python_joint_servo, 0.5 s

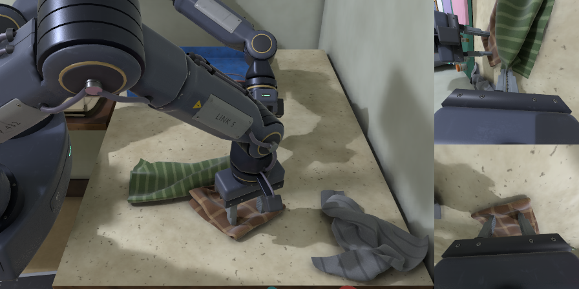R joints 7 52 15 91 -31 41 -82, 521 -123 19, 2 20 -98, -95 -30 -8, 50. L joints 18 69 37 70 -11 52 5, 575 11 53, -8 -71 -70, 0 70 -72, 2. Torso joints 489. Base. Camera 398 -712 611, 9 80 -59, 99 -11 0
right.servo_j([0.122, 0.903, 0.257, 1.590, -0.543, 0.723, -1.426])
right.gripper.move(0.050)
left.servo_j([0.314, 1.202, 0.643, 1.219, -0.191, 0.911, 0.081])
left.gripper.move(0.002)
torso.move(0.489)
base.move(0.000, 0.000, 0.000)

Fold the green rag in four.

right.servo_j([0.123, 0.905, 0.256, 1.592, -0.545, 0.716, -1.426])
left.servo_j([0.361, 1.191, 0.666, 1.208, -0.208, 0.957, 0.064])
left.gripper.move(0.003)
